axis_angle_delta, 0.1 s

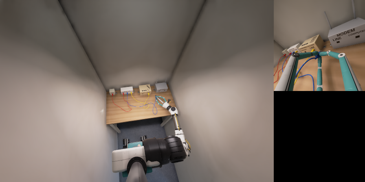R 590 -343 70, 86 42 -27, 1 -55 -84, 6, tips 0 -10 199, 5 4 196, -10 7 200. Base. Camera 38 -19 1225, 50 -7 -86, -14 -99 0

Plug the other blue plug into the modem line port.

position: 3.1 -4.8 -0.7; rotation: 0.75 0.28 -0.60 12.5; gripper: 0.0; thumb: -0.1 1.4 -0.5; index: -0.1 -0.1 0.0; middle: 1.4 -2.0 -0.8
base: 0.0 0.0 0.0
